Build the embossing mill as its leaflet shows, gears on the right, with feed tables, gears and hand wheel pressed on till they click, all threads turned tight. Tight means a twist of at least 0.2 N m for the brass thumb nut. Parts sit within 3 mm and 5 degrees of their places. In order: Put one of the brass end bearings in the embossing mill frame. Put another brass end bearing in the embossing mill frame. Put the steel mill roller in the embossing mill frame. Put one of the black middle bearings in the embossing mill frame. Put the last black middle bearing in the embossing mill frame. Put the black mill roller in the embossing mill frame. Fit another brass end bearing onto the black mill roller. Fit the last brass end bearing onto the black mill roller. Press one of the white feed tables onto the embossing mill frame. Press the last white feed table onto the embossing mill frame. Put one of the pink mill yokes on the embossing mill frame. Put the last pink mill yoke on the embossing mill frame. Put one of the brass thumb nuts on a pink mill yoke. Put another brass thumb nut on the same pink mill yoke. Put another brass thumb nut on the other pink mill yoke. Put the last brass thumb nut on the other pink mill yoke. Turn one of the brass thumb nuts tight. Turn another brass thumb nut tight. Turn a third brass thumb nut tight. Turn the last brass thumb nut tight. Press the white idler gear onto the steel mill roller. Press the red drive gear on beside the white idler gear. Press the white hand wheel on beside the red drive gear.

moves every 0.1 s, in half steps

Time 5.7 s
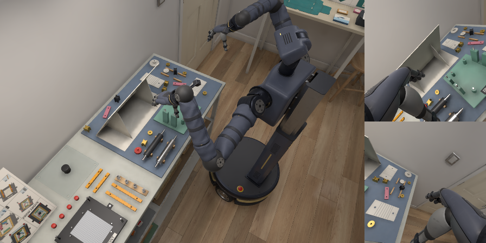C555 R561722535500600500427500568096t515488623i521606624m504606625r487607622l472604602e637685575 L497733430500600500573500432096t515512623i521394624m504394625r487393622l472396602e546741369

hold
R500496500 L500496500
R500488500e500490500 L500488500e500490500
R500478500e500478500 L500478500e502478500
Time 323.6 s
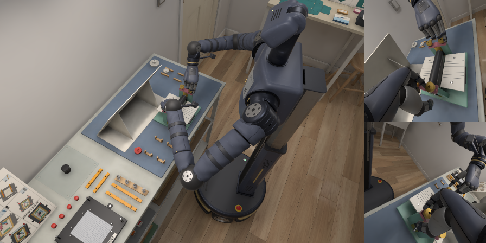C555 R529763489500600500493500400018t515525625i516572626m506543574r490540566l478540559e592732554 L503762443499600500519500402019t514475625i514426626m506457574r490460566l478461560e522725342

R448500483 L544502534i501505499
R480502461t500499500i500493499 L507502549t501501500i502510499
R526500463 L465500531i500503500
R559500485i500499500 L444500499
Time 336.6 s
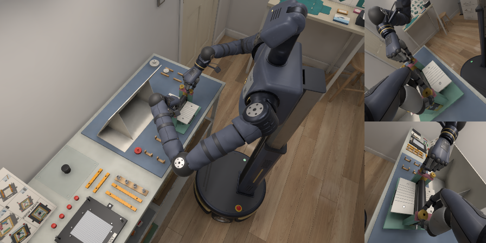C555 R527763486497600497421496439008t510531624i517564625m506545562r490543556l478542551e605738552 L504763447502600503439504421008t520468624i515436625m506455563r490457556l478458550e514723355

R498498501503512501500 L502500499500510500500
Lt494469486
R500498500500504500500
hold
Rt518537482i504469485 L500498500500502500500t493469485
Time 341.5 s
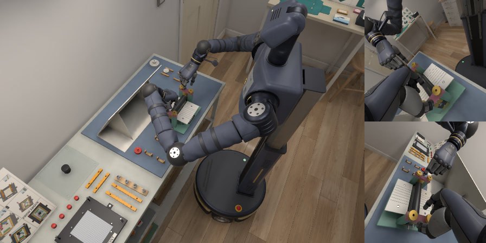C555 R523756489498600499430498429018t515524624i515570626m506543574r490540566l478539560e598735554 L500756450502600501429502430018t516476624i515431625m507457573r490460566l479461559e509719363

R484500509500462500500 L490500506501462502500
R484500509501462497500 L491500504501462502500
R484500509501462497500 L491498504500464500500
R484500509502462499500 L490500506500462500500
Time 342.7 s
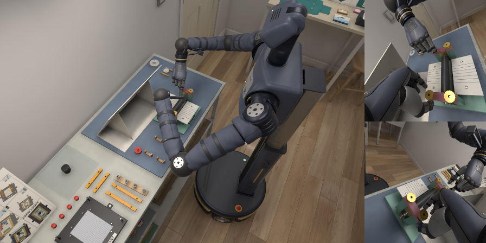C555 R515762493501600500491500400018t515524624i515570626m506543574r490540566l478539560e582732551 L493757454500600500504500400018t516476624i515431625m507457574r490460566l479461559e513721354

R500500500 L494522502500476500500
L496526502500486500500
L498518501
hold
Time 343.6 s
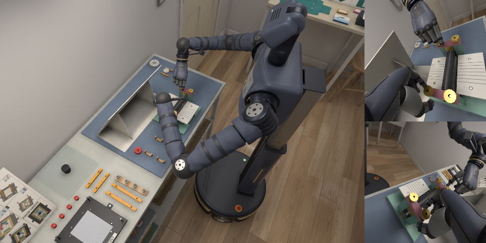C555 R517762495500600500492500400019t515524624i515571626m506543574r490540566l478539560e583732552 L490762452500600499518500402018t516476624i515430626m507457574r490460566l479461559e515723353

R492500518 L515500483
R454500508i500497499 L550500506
R451500481 L543504532
R479500459502500499500i500491499 L506504547i501509499
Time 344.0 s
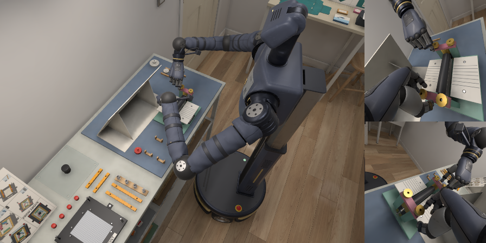C555 R511762493500600500492500400018t515524624i515570625m506543574r490540566l478539560e579732550 L496762455500600499519499402018t516476624i515430626m507457574r490460566l479461559e516724352

R525500462i500497500 L463500532i500503500
R557500485i500500501 L444498501i499500500e487484510
R551500518i500501500 L459496467t496497500i500499500
R520500539t505506500 L494496453t494492500
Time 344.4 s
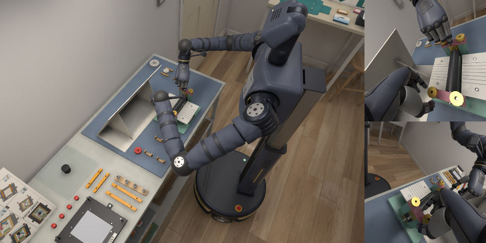C555 R519762493500600501492501400019t515523624i515569625m506543574r490540566l478539560e584732551 L488762453500600499519499402019t516478624i515430625m507457574r490460566l479461559e514722355

R472500537t501502500 L537500468t498497500
R443500515 L556502501
R448500483 L544504534
R480502461i499493499 L507504549i502509499
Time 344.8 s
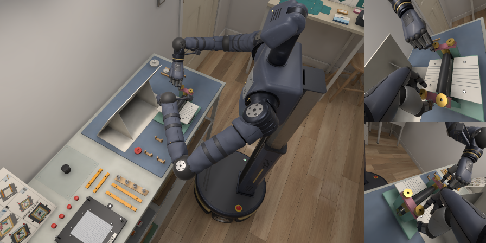C555 R510762493500600500492500400018t515524624i515571625m506543574r490540566l478539560e579732550 L496762455500600500519500402018t515476624i515429626m507457574r490460566l479461559e516724352

R526500463i500498500 L465498531
R559498485 L444498499i500501500
R552500517 L459498467
R518500540t505506500 L494498453t494492499
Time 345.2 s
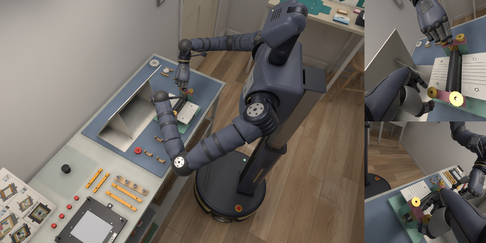C555 R519762492500600501492501400019t514522624i515570625m506543574r490540566l478539560e584732551 L489762455500600499519499402020t516478625i515431625m507457574r490460566l479461559e514723355

R470500538t501502500 L535502469t499497500
R443500515 L556502501t501500500
R448500483 L544504534t501501500
R480502461i499493499 L506502547i501509499
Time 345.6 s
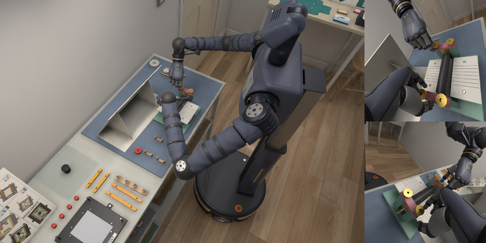C555 R510762493500600500492500400018t515524624i515570626m506543574r490540566l478539560e579732550 L496762455500600500518500402018t515476624i515430626m507457574r490460566l479461559e516724353

R528500463i499498500 L463498532i500502500
R559500485 L444498499
R551500518t503502500 L459498467
R518500540t505506500 L494498453t494492499
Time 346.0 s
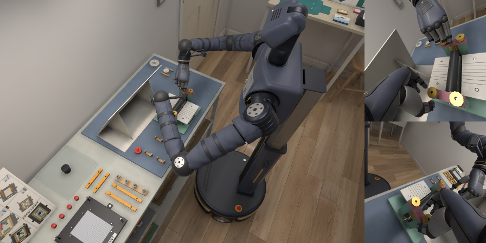C555 R519762493500600501492501400018t515523625i515570626m506543574r490540566l478539560e584732551 L489762453500600499519499402019t515478625i515430626m507457574r490460566l479461559e514723355

R472500537t501502500 L535502469t498497500e514496460
R443500515 L556500499t500499500
R448500483i500497499 L543502532
R480502461i500493499 L507502549i502509499
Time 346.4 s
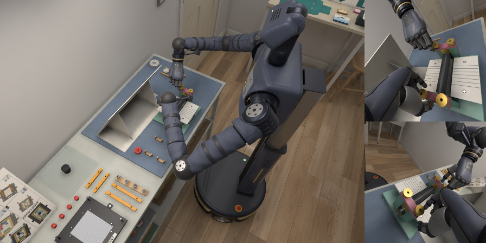C555 R510762493500600500492500400017t515524625i515570625m506543574r490540566l478539560e579732550 L496762455499600500519500402018t515476625i515429626m507457574r490460566l479461559e516724352

R528500463t500499500i500498500 L465500531i500503499
R559498485 L444500499i500501500
R551500518 L459498467i500499500
R518500540t505506499 L494498453t494492499i500499500
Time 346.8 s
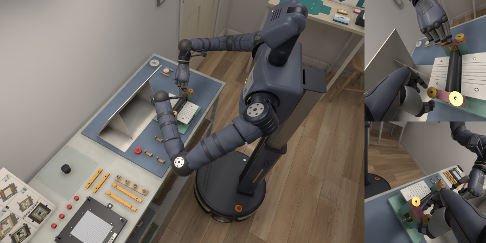C555 R519762493500600501492501400019t515522625i515570626m506543574r490540566l478539560e584733551 L489762453500600499519499402019t515477625i515430625m507457574r490460566l479461559e514723355

R472500537t501502500 L535502469t498497499
R443500515t500501500 L556502501t500499500
R448500483 L544502534t501501500
R480502461i500493499 L506502547i502509499
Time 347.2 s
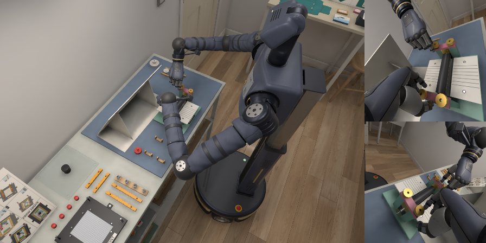C555 R510762493500600500492500400018t515524625i515570626m506543574r490540566l478539560e579732550 L496762455500600500518500402018t515476624i515429625m507457574r490460566l479461559e516724352

R526500463i500498499 L463498532i500503500
R559500485 L444500499i500501500
R552500517i500501500 L459498467
R518500540t505506499 L493498451t493492499
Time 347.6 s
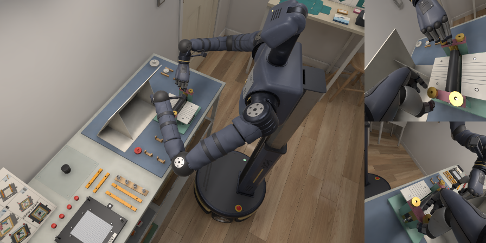C555 R519762493500600501492501400018t515523625i515569625m506543574r490540566l478539560e584733551 L489762453500600499519499402019t516478625i515431625m507457574r490460566l479461559e514723355

R472500537 L535502469t498496499
R443500515t500501500 L556502501t500499500
R448500483t500499500 L544504534
R480500461i499493499 L506502547i502509499
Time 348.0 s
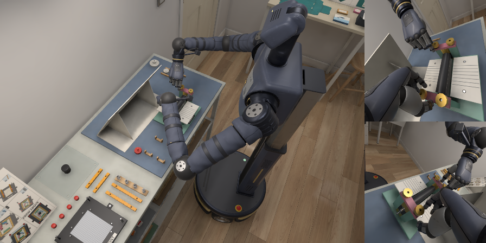C555 R511762495500600500492500400018t515524624i515572626m506543574r490540566l478539560e579732549 L496763453499600500519500402018t515476624i515429625m507457574r490460566l479461559e516724353

R528500463t500499500i500498499 L465498531i500502500
R559500485i500499500 L444498499e487482510
R551500518t503502500 L459498467
R519500542t505506500 L492498454t494492499
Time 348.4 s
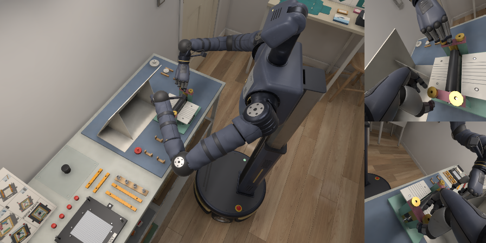C555 R519762493500600501492501400019t515523624i515570625m506543574r490540566l478539560e584732551 L489763453500600499519499402019t516477625i515430626m507457574r490460566l479461559e514722355

R472500537t501502500 L535502469t498497500
R443500515 L556500501t500499500
R448500483 L544502534
R480502461i499493499 L506504547t501501500i502509499
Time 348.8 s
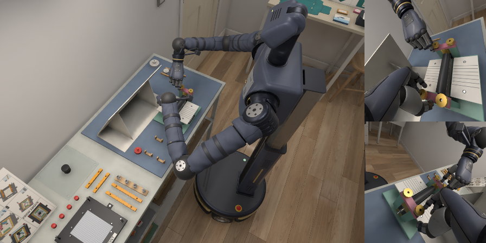C555 R510763493500600500492500400018t515524624i515570626m506543574r490540566l478539560e579732549 L496763455500600500518500402018t515475625i515429626m507457574r490460566l479461559e516724352

R528500463i500498500 L465500531t500501500i500503500
R555500482 L447498502i500501500
R533500506 L472496483i500499500
R493500520t505506500 L511498478t494492499
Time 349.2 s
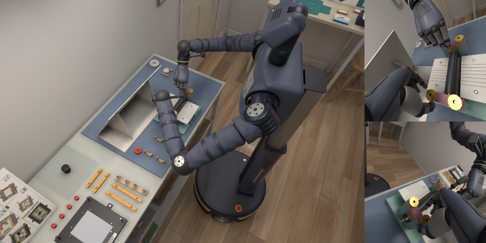C555 R517763491500600501492501400019t515522625i515570626m506543574r490540566l478539560e583733550 L491762455500600499518499402021t515479625i515431626m507457574r490460566l479461559e514723356

R480500519 L520502485t497493499
Rt500501500 Lt499497500
L502500499t501500500
hold
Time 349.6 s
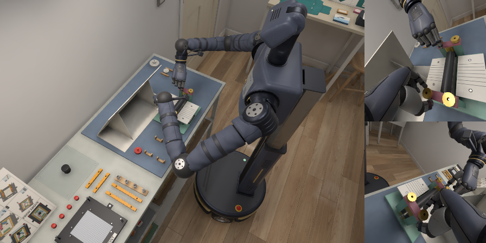C555 R514763493500600501492501400017t515524625i515570626m506543574r490540566l478539560e582732550 L492763454500600499518500402017t514475625i515430625m507457574r490460566l479461559e515723354

hold
hold
R516498513 L484500483
R525498524 L480498472
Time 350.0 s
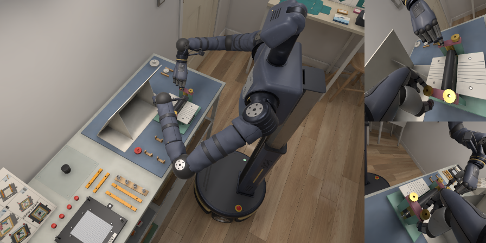C555 R517762495500600501492501400018t515524625i515572626m506543574r490540566l478539560e583732551 L490763452500600499518499402018t515476624i515429626m507457574r490460566l479461559e515723353

R493500520 L514498481502500499500
R453500506i500497499 L552500507
R451500481i499494499 L544502534i501506499
R479502459500500500500i500492498 L505502550i501510499
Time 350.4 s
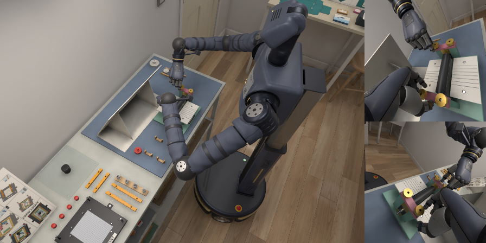C555 R510762493500600500492500400018t515524625i515570625m506543574r490540566l478539560e579732549 L496763455500600500518500402018t515476624i515429625m507457574r490460566l479461559e516724352

R525502462i500498500 L463500532i500503500
R559500485 L444500499
R553500519 L459498467i500499500
R519500542t506506500 L494498453t494492499
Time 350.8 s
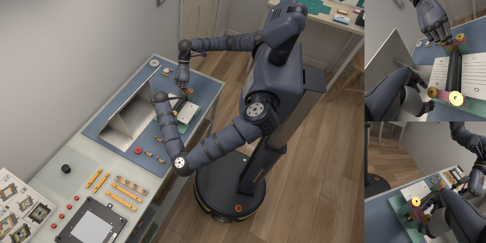C555 R519763493500600500492500400019t515523625i515569626m506543574r490540566l478539560e584733551 L489763453500600500518500402019t516477625i515430625m507457574r490460566l479461559e514723355

R472500537t502502500 L535500469t498497500
R443500513t500501500 L556500501
R448500483i499498499 L544504534t500501500e494506522
R480500461t499500500i499494499 L506502547i502509499
